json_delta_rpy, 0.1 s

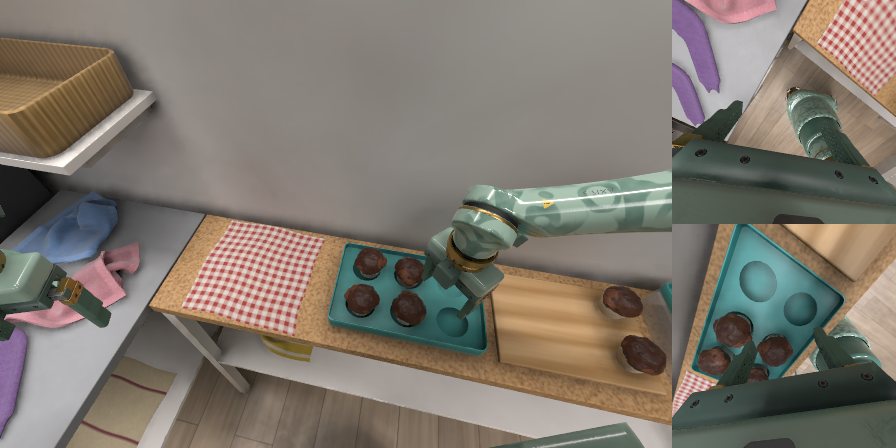R 366 -247 104, 1 0 -100, -91 -41 -1, 80. L 342 330 225, 0 0 -100, 0 -100 0, 110. Base. Head -8 50. Camera 125 -11 622, 64 -9 -77, -15 -99 0

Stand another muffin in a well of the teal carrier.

{"right": {"position": {"x": -2.9, "y": -22.8, "z": -0.1}}}
